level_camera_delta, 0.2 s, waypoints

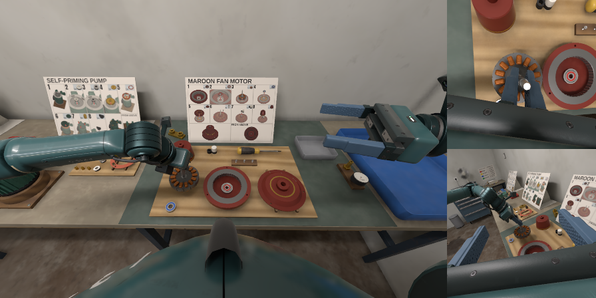R 204 177 250, -92 10 37, 37 3 93, 110. L -134 392 324, 10 89 44, 97 1 -24, 11. Base. Head 0 45. Camera 1336, 0 70 71, 100 0 0

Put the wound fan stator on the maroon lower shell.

R501500500 L554478497501515499490 B500500500
